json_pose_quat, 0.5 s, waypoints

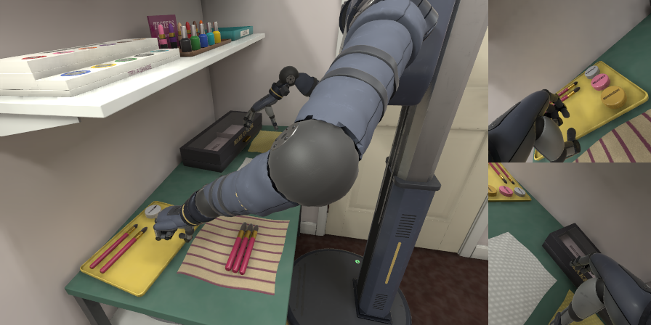R 384 -192 614, 0 0 -100, 99 16 0, 96, tips 15 -12 123, 21 106 124, 4 106 125, -13 107 122, -28 104 102. L 517 338 512, 21 -2 -98, -97 10 -21, 10, tips 18 -29 106, 17 -65 108, 7 -43 74, -10 -40 66, -21 -39 60. Base. Camera 184 770 1021, 24 -83 -50, -97 -25 -6
{"right": {"position": [0.384, -0.192, 0.614], "rotation": [0.002, 0.646, 0.763, 0.001], "gripper": 0.096, "thumb": [0.015, -0.012, 0.123], "index": [0.021, 0.106, 0.124], "middle": [0.004, 0.106, 0.125], "ring": [-0.013, 0.107, 0.122], "little": [-0.028, 0.104, 0.102]}, "left": {"position": [0.517, 0.338, 0.512], "rotation": [0.069, -0.665, 0.740, -0.079], "gripper": 0.010, "thumb": [0.018, -0.029, 0.106], "index": [0.017, -0.065, 0.108], "middle": [0.007, -0.043, 0.074], "ring": [-0.010, -0.040, 0.066], "little": [-0.021, -0.039, 0.060]}, "base": [0.000, 0.000, 0.000]}

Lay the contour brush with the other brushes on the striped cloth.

{"right": {"position": [0.384, -0.192, 0.613]}, "left": {"position": [0.650, 0.367, 0.492], "rotation": [0.031, -0.646, 0.761, -0.039], "thumb": [0.018, -0.029, 0.107], "little": [-0.021, -0.039, 0.059]}}
